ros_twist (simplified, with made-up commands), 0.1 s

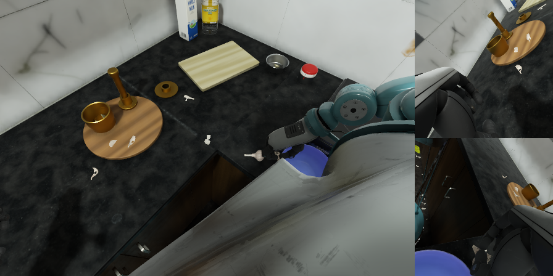R 197 -344 88, -3 -4 -100, 62 78 -5, 0, tips 18 36 106, 20 52 108, 6 44 68. L 395 257 121, 16 -7 -98, -88 43 -18, 18, tips 17 -24 106, 17 -70 108, 6 -44 74. Base. Head -37 57. Camera 106 -42 583, 43 -32 -84, -60 -80 0

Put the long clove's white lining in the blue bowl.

right_twist: {linear: {x: -0.178, y: -0.113, z: 0.003}, angular: {x: -0.05, y: 0.00, z: -0.16}}
right_gripper: {position: 0.000}
right_thumb: {thumb_x: 0.000, thumb_y: 0.000, thumb_z: 0.000}
right_index: {index_x: 0.000, index_y: 0.000, index_z: 0.000}
right_middle: {middle_x: 0.000, middle_y: 0.000, middle_z: 0.000}
left_twist: {linear: {x: 0.000, y: 0.000, z: 0.000}, angular: {x: 0.00, y: 0.00, z: 0.00}}
left_gripper: {position: 0.018}
left_thumb: {thumb_x: 0.000, thumb_y: 0.000, thumb_z: 0.000}
left_index: {index_x: 0.000, index_y: 0.000, index_z: 0.000}
left_middle: {middle_x: 0.000, middle_y: 0.000, middle_z: 0.000}
cmd_vel: {linear: {x: 0.000, y: 0.000}, angular: {z: 0.00}}
head: {pan: 0.00, tilt: 0.00}
